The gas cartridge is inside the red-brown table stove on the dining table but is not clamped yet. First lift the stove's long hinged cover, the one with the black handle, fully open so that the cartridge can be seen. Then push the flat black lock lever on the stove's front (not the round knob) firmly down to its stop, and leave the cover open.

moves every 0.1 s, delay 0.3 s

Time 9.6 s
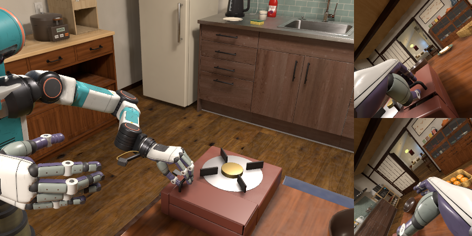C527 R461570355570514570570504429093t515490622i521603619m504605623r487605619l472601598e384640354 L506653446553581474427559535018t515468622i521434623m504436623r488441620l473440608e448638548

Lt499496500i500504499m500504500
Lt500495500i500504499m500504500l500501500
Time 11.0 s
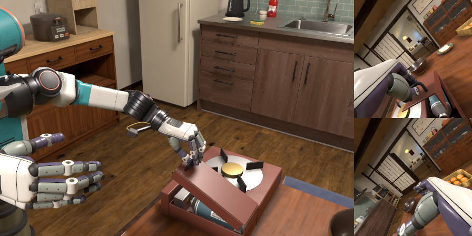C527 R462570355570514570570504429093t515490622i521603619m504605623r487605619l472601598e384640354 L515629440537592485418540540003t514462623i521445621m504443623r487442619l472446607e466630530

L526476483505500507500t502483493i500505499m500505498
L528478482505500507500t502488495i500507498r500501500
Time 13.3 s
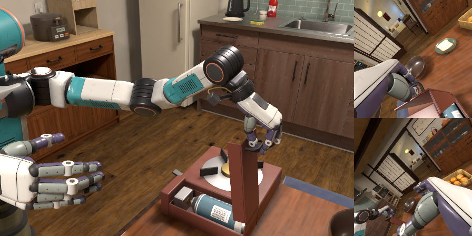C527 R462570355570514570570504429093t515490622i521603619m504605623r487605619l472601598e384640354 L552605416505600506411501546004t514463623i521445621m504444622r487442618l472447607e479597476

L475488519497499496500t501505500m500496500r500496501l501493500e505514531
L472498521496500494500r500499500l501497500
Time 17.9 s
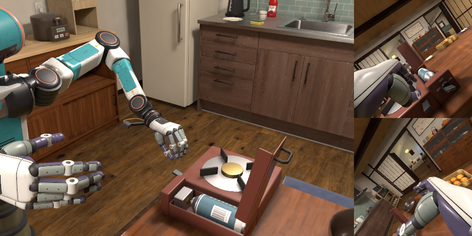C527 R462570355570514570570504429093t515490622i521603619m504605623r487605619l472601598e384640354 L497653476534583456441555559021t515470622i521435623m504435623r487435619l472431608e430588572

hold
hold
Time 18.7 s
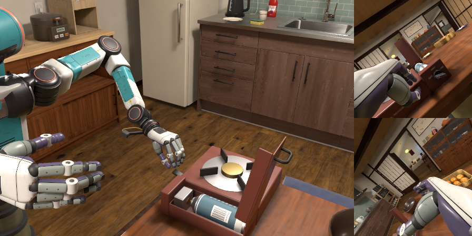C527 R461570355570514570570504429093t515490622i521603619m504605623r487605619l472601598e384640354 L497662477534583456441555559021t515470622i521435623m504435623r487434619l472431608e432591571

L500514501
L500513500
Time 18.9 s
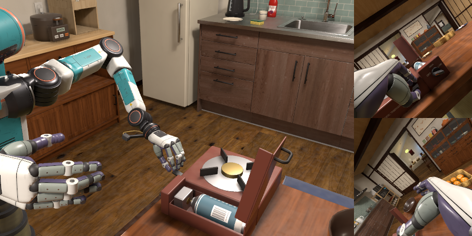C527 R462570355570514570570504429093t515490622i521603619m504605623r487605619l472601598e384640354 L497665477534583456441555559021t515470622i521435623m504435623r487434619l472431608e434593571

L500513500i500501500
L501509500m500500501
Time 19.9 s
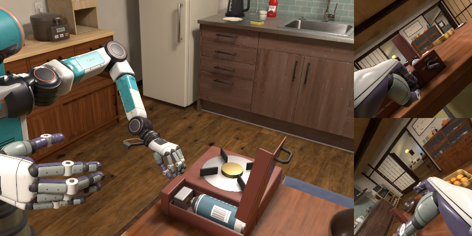C527 R461570355570514570570504429093t515490622i521603619m504605623r487605619l472601598e384640354 L497671477535583456442556559020t515470622i521435623m504436622r487435619l472431608e437595569

L492458510498500498500t500510500i500488500m500489500r500490500l500492499
L492452513497500498500i500493500m500494499r500493500l500493499
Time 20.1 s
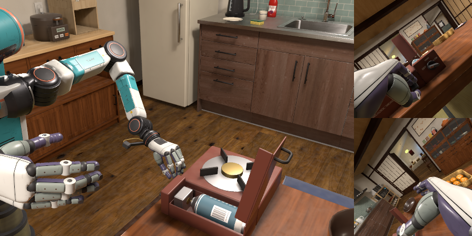C527 R461570355570514570570504428093t515490622i521603619m504605623r487605619l472601598e384640354 L497669478534583456441555559025t515472622i521433623m504432624r487432619l472429608e435594570

L493456513497500498500i500497500m500498499
L494462511498500498500
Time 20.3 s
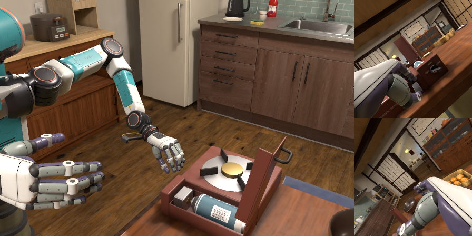C527 R462570355570514570570504429093t515490622i521603619m504605623r487605619l472601598e384640354 L495660480536582455442557558039t515478622i521425623m504424624r487426620l472424607e429590573

R499500500 L496469509498500498500e470503508
L498476507498500499500e474513507
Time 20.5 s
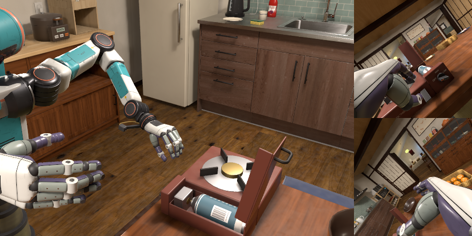C527 R462570355570514570570504429093t515490622i521603619m504605623r487605619l472601598e384640354 L494650483537580453443559557045t515482622i521422624m504422623r487423620l472421607e420586576

L499487504e484513504
Le494506502
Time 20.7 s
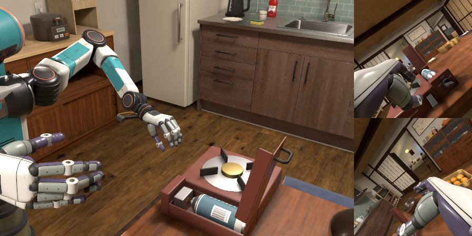C527 R461570355570514570570504429093t515490622i521603619m504605623r487605619l472601598e384640354 L493643485538579452444561556045t515482622i521422623m504422623r487422620l472420607e413586578

hold
L500500500
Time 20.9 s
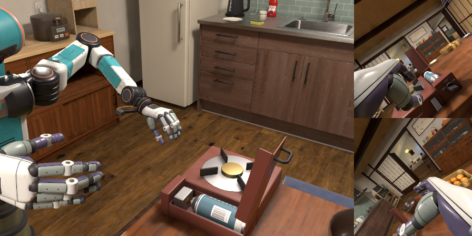C527 R461570355570514570570504429093t515490622i521603619m504605623r487605619l472601598e384640354 L493640486538579452444561555045t515482622i521422623m504422623r487422620l472420607e409589579

hold
R500500500
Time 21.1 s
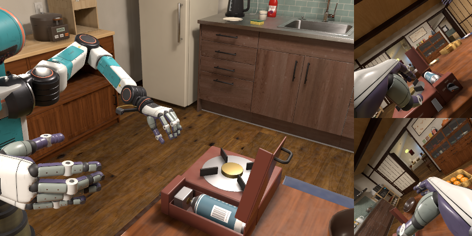C527 R461570355570514570570504429093t515490622i521603619m504605623r487605619l472601598e384640354 L493640486538579452444561555045t515482622i521422623m504422623r487422620l472420607e409590579

hold
hold
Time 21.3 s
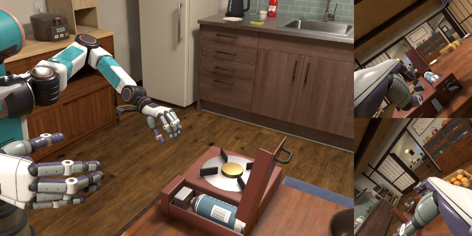C527 R461570355570514570570504429093t515490622i521603619m504605623r487605619l472601598e384640354 L493640486538579452444561555045t515482622i521422623m504422623r487422620l472420607e409590579

hold
hold
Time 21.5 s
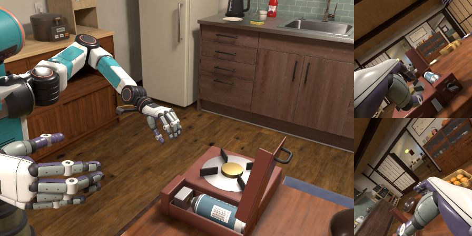C527 R461570355570514570570504429093t515490622i521603619m504605623r487605619l472601598e384640354 L493640486538579452444561555045t515482622i521422623m504422623r487422620l472420607e409590579

hold
hold
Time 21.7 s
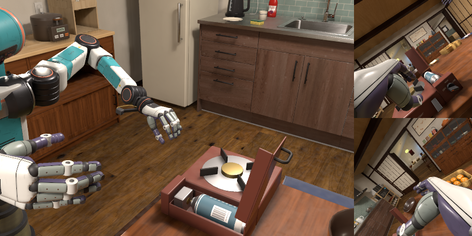C527 R461570355570514570570504429093t515490622i521603619m504605623r487605619l472601598e384640354 L493640486538579452444561555045t515482622i521422623m504422623r487422620l472420607e409590579

hold
hold
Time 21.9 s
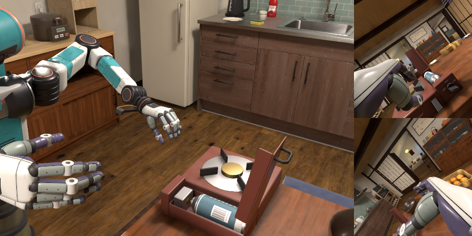C527 R461570355570514570570504429093t515490622i521603619m504605623r487605619l472601598e384640354 L493640486538579452444561555045t515482622i521422623m504422623r487422620l472420607e409590579

done
